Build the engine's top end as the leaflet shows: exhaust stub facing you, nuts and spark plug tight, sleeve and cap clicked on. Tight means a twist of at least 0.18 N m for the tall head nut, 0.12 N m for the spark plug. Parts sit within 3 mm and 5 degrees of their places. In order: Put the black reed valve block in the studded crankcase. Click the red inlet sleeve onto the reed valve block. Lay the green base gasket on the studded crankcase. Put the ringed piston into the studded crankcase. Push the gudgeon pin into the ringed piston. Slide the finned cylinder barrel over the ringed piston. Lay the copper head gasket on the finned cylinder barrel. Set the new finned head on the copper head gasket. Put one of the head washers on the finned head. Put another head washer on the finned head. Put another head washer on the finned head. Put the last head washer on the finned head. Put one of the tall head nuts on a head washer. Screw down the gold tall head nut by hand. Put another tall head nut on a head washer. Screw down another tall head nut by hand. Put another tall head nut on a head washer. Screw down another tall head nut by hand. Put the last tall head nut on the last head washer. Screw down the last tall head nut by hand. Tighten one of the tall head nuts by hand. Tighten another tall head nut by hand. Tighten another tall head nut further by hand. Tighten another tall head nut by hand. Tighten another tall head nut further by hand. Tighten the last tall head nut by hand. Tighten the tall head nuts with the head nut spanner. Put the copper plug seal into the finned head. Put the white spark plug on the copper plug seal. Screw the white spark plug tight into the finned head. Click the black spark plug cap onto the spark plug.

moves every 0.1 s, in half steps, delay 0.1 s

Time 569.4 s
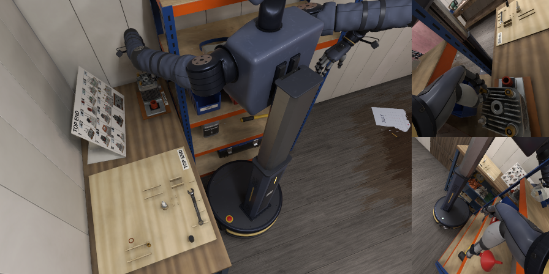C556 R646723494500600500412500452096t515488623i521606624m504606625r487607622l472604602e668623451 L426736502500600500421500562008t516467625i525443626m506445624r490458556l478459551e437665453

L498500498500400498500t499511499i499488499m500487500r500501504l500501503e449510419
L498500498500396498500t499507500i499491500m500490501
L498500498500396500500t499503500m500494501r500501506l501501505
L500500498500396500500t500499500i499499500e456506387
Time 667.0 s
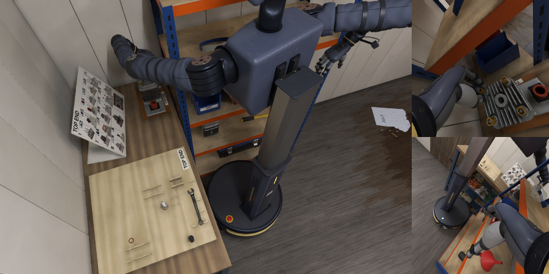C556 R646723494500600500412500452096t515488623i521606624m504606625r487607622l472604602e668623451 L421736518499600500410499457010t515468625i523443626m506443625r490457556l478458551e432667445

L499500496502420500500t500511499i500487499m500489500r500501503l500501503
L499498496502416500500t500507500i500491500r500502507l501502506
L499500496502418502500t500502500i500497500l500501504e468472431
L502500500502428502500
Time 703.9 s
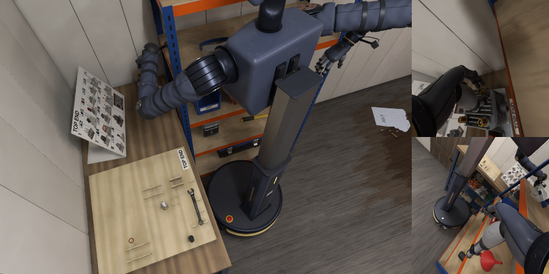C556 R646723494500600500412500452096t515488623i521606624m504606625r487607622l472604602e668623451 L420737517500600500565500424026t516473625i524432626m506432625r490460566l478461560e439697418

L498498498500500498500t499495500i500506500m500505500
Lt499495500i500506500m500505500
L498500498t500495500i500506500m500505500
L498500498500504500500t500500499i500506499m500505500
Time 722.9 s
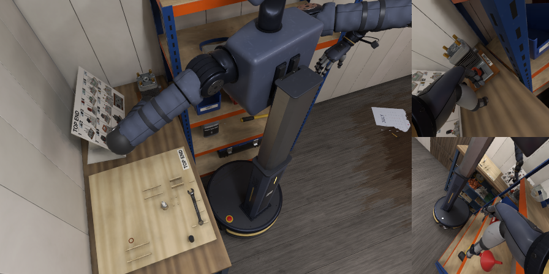C556 R646723494500600500412500452096t515488623i521606624m504606625r487607622l472604602e668623451 L434756457500600501524501403030t515476624i524431625m507430625r490460566l479461559e431670364

L505542441500462502500
L505536443500462502500
L505530443500464500500
L505524443500464500500e528508471
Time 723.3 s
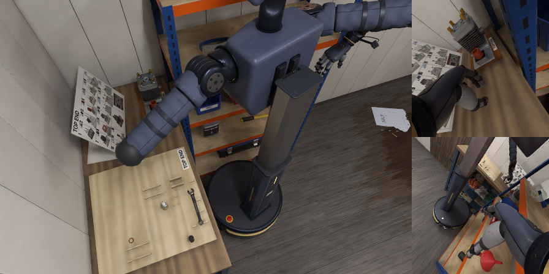C556 R646723494500600500412500452096t515488623i521606624m504606625r487607622l472604602e668623451 L435765444500600501551501414030t515476624i524431625m507430625r490460566l479461559e439674355

L508518445500462500500e529506473
L510514446498462500500
L510510444498462500500
L512504444500464502500
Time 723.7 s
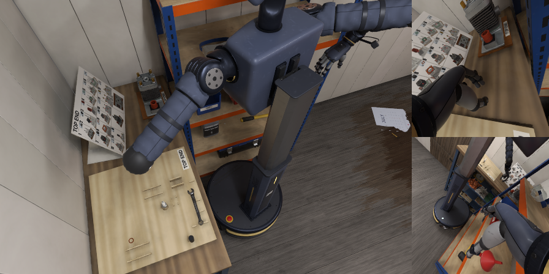C556 R645723494500600500412500452096t515488623i521606624m504606625r487607622l472604602e668623451 L437769432500600501573501431030t515476624i524431625m507430625r490460566l479461559e445675349

L514500445500464502500
L514498445500462500500
L514494445500462500500
L516492443498464500500e522490479
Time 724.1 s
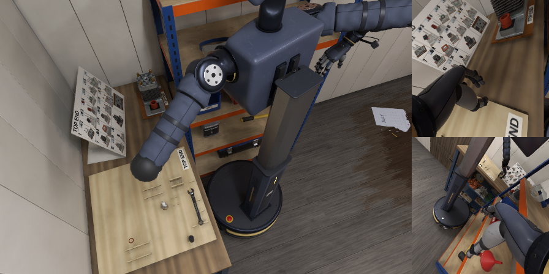C556 R646723494500600500412500452096t515488623i521606624m504606625r487607622l472604602e668623451 L440769421499600501587502451030t515476624i524431625m507430625r490460566l479461559e452675343

L518488443498464500500
L520486444500464500500
L522484444500462500500
L522482444498462500500
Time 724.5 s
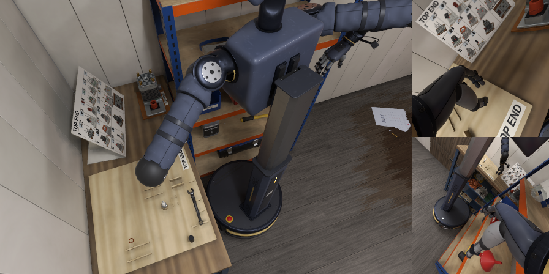C556 R645723494500600500412500452096t515488623i521606624m504606625r487607622l472604602e668623451 L444766408499600501598502480030t515476624i524431625m507430625r490460566l479461559e458672337

L522482442498464500500e526484478
L523480441500464500500e526480480
L524480445500464500500e532482478
L522484452498468500500e534488480
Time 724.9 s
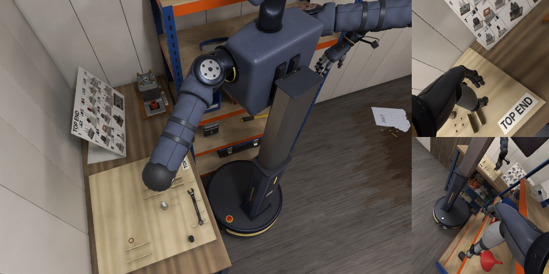C556 R646723494500600500412500452096t515488623i521606624m504606625r487607622l472604602e668623451 L449761395498600500600502509030t515476624i524431625m507430625r490460566l479461559e464668332

L519488459498472500500e527488482
L515492468500478500500e508488492
L509496477500484500500e494492501
L504500489498490500500e492498502
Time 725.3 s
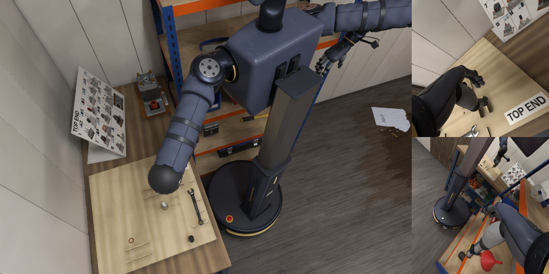C556 R646723494500600500412500452096t515488623i521606624m504606625r487607622l472604602e668623451 L453759387498600500596502528030t515476624i524431625m507430625r490460566l479461559e469665329

hold
L500500500500500500500
hold
hold
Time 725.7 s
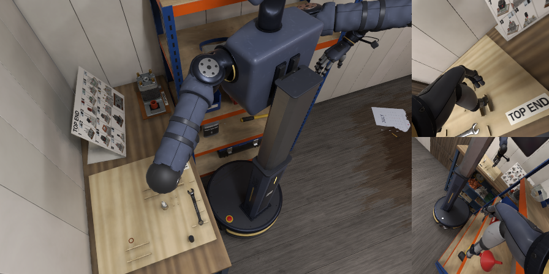C556 R645723494500600500412500452096t515488623i521606624m504606625r487607622l472604602e668623451 L454759386498600499595502530030t515476624i524431625m507430625r490460566l479461559e468664329

Li499499500
Lt500506501i499492502m499506497
Lt500518502i497480502m498520483
Lt500529500i495471500m499525466
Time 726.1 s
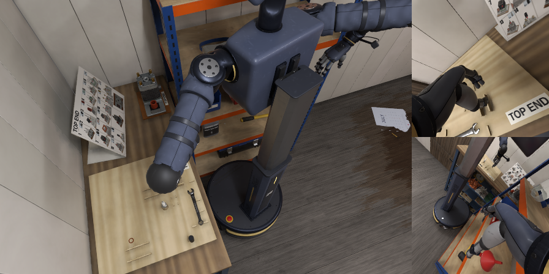C556 R646723494500600500412500452096t515488623i521606624m504606625r487607622l472604602e668623451 L454759386498600499595502530034t515479625i523426627m506435623r490460566l479461559e468664329

Lt500529498i494473497m501517457
Li494484496m501504472
Lm501501488
Lt500503499m500500495
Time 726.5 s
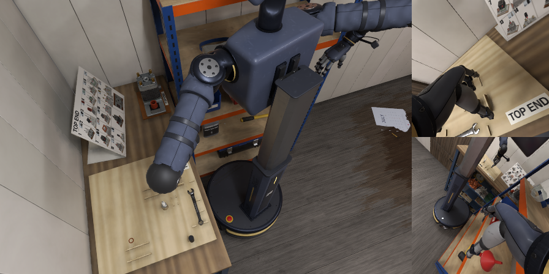C556 R646723494500600500412500452096t515488623i521606624m504606625r487607622l472604602e668623451 L454759386498600499595502530069t515510624i516396624m506456578r490460566l479461559e468664329

hold
L498500502 B498500501
B490500501
B477500500
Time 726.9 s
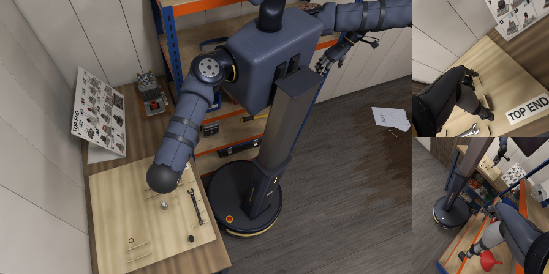C556 R646723493500600500412500452096t515488623i521606624m504606625r487607622l472604602e668623451 L454759386498600499595502530072t515512623i515394624m506456574r490460566l479461559e468664329

B463500501
L508498490 B451500503
B443500503
B440499502
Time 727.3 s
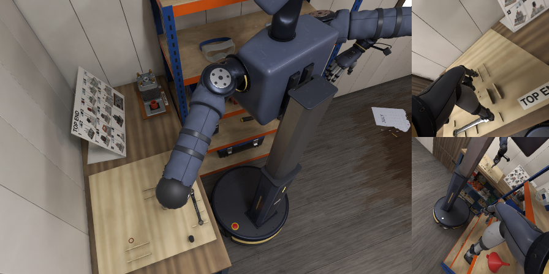C556 R656723479500600500412500453096t515488623i521606624m504606625r487607622l472604602e677623438 L464759372498600499595502530072t515512623i515394624m506456574r490460566l479461559e476665318

B442499501
B448500500
B456500498
R497500505 B468500500
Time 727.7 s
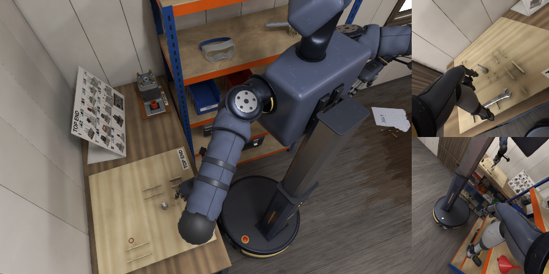C556 R671723459500600500412500453096t515488623i521606624m504606625r487607622l472604602e691623419 L479759352498600500595502530072t515512623i515394624m506456574r490460566l479461559e491665297

B482500500
hold
hold
hold
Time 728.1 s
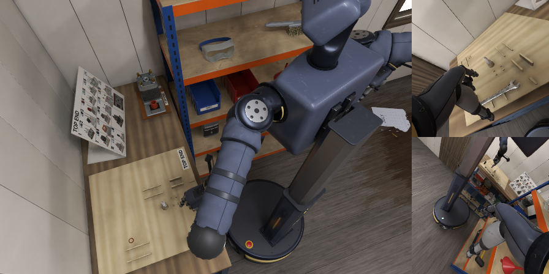C556 R675723453500600500412500452096t515488623i521606624m504606625r487607622l472604602e697623411 L483759346498600500595502530072t515512623i515394624m506456574r490460566l479461559e497665289

hold
hold
hold
hold
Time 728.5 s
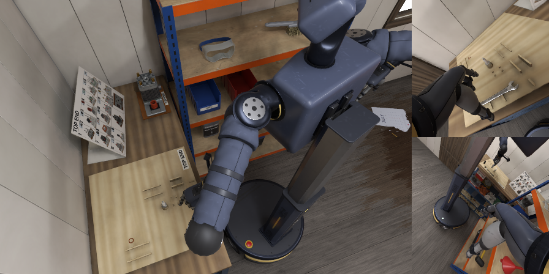C556 R674723454500600500412500452096t515488623i521606624m504606625r487607622l472604602e696623411 L482759347498600499595502530072t515512623i515394624m506456574r490460566l479461559e497665290

hold
hold
hold
hold
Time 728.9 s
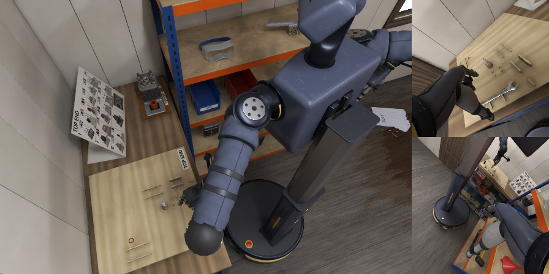C556 R674723454500600500412500453096t515488623i521606624m504606625r487607622l472604602e697623411 L482759347498600499595502530072t515512623i515394624m506456574r490460566l479461559e497665290

hold
hold
hold
hold
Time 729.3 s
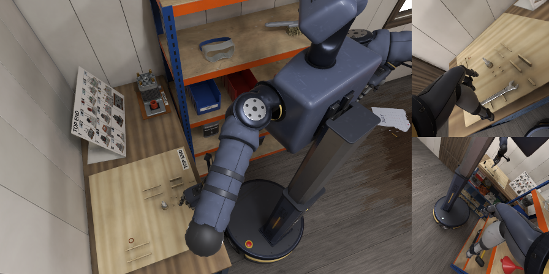C556 R675723454500600500412500453096t515488623i521606624m504606625r487607622l472604602e697623411 L482759347498600500595502530072t515512623i515394624m506456574r490460566l479461559e497665290

hold
Lt500491501i500504501
Lt500485501i500512502
Lt500485497i500512501
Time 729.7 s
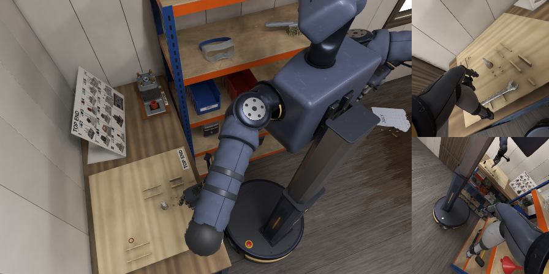C556 R674723454500600500412500453096t515488623i521606624m504606625r487607622l472604602e697623411 L482759347498600499595502530065t515507624i515397625m506456574r490460566l479461559e497665290

Lt500487492i500513495
Lt501487484i500512489
Li501513483
Lt501489491i501510488
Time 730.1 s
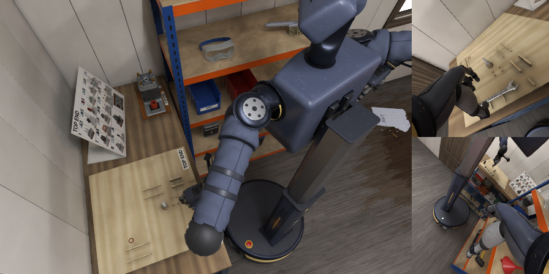C556 R674723454500600500412500453096t515488623i521606624m504606625r487607622l472604602e697623411 L482759347498600499595502530035t516487612i515417617m506456574r490460566l479461559e497665290

Lt501490497i501510494
Lt500498500i500501500
Lt501486495i502514494m500500498r500500498l500500498
Lt500499499i500504499m501500500r500499500l500501500
